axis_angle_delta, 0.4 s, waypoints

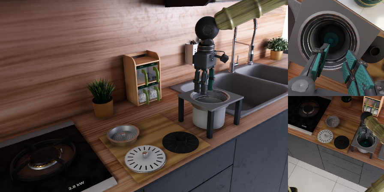R 769 -331 172, 0 0 -100, 5 100 0, 42. Camera 370 449 507, 63 -67 -39, -74 -67 -6

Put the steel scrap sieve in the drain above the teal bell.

position: 7.9 12.3 0.4; rotation: -0.65 0.75 0.10 0.3
